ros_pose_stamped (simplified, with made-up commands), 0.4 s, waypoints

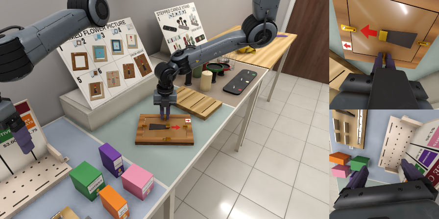R 599 -227 210, 2 4 -100, 25 -97 -3, 94. L 113 -23 35, 0 -1 -100, 43 -90 0, 14. Base. Camera 755 289 589, -73 -36 -59, -44 90 0
right_pose: {position: {x: 0.5986, y: -0.2272, z: 0.2097}, orientation: {x: -0.992, y: -0.126, z: -0.013, w: 0.016}}
right_gripper: {position: 0.0940}
left_pose: {position: {x: 0.1126, y: -0.0230, z: 0.0346}, orientation: {x: 0.975, y: 0.221, z: -0.001, w: 0.002}}
left_gripper: {position: 0.0136}
base: {forward: 0.0000, left: 0.0000, turn_left: 0.000}

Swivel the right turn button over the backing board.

right_pose: {position: {x: 0.5986, y: -0.2271, z: 0.2095}, orientation: {x: -0.992, y: -0.127, z: -0.013, w: 0.016}}
left_pose: {position: {x: 0.1126, y: -0.0231, z: 0.0382}, orientation: {x: 0.975, y: 0.223, z: -0.001, w: 0.003}}
left_gripper: {position: 0.0184}
